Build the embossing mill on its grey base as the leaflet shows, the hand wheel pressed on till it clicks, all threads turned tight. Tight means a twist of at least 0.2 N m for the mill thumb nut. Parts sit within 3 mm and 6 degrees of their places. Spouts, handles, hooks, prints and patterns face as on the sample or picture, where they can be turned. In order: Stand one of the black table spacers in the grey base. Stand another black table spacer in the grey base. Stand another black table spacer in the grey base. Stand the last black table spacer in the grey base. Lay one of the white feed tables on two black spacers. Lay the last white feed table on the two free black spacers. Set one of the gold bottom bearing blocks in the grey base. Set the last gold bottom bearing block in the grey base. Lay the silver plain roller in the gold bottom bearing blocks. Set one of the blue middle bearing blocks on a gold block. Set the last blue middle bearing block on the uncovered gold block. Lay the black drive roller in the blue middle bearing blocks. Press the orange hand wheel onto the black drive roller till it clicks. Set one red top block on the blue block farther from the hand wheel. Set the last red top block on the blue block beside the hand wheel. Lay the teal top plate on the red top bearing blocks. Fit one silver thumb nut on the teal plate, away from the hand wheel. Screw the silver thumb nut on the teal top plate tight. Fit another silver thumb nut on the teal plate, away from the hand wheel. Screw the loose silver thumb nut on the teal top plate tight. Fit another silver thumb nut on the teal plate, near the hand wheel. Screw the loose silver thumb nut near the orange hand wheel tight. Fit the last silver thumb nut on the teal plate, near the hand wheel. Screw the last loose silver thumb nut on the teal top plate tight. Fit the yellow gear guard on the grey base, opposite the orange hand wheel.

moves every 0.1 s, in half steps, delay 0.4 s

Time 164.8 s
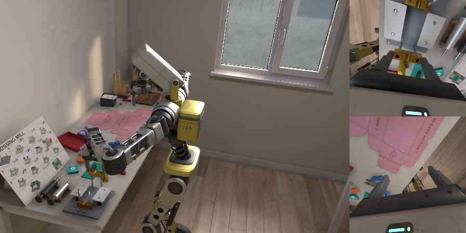C527 R458725722501600500586499551104e526681744 L417750562500600501403500523074e452688499

L500508500
L500508500
hold
hold
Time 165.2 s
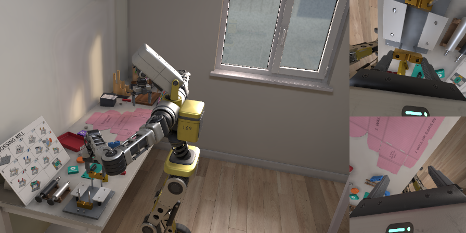C527 R458725722501600500586499551104e526681744 L417752562500600501403500523074e451688499

L500500500
L500506500
L500514500
L502524500
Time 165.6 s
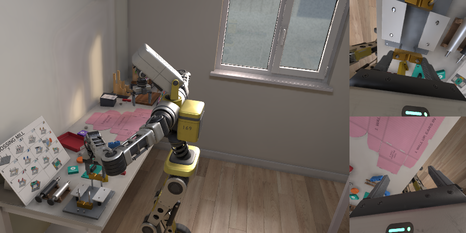C527 R458725722501600500586499551104e526681744 L417754562500600501403500523074e451689499

L502532500
L500536500
L500536500
L500536500498500502500e493506505
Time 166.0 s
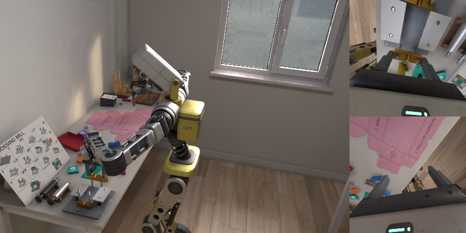C527 R458725722501600500586499551104e526681744 L417757562500600501403500523074e451690500

L500536500e491504507
L500530500500500500500
L502524498
L500516500
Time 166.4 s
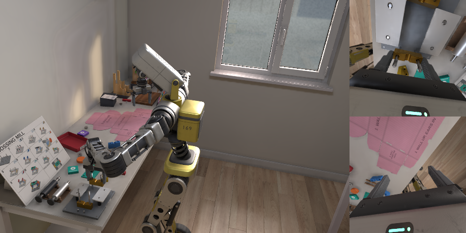C527 R458725722501600500586499551104e526681744 L417764562501600501403500523074e451692501

L500508500
L500502500
hold
hold
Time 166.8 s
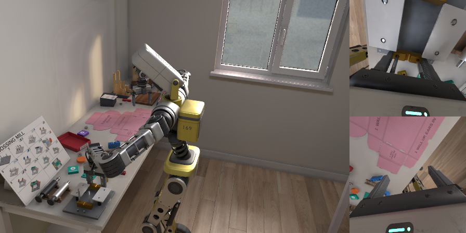C527 R458725722501600500586499551104e526681744 L417772562500600500403500523074e449694502

L500498500
hold
hold
hold
L500500500500500500510
L500500500500500500508
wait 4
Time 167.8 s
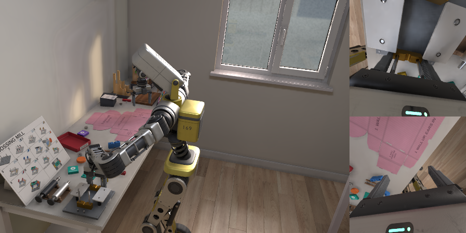C527 R458725722501600500586499551104e526681744 L417772562500600500403500523076e449694502

L500492500
L500482500
L500466500
L500450500
L500434500
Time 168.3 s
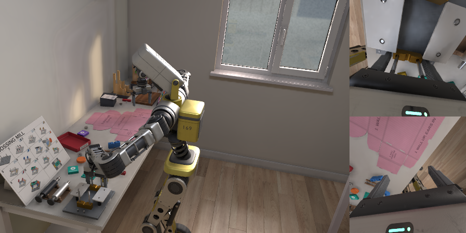C527 R458725722501600500586499551104e526681744 L417772562500600500403500523082e449694502

L500424500
L496426497
L488436496
L473458494
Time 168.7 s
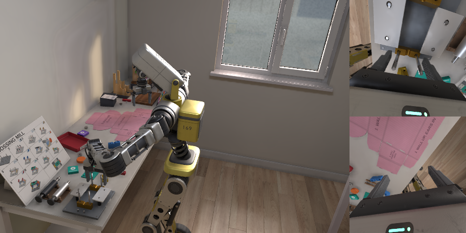C527 R458725722501600500586499551104e526681744 L417761562500600500403500523082e450690500

L455480490500500500466
L437506485
L424526482
L416538478
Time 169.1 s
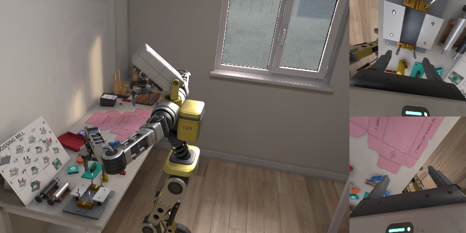C527 R458725722501600500586499551104e526681744 L415748562500600500403500523082e451687499

L412542476e466514530
L412542478e463512533
L416540478e463516537
L426536480e467516536
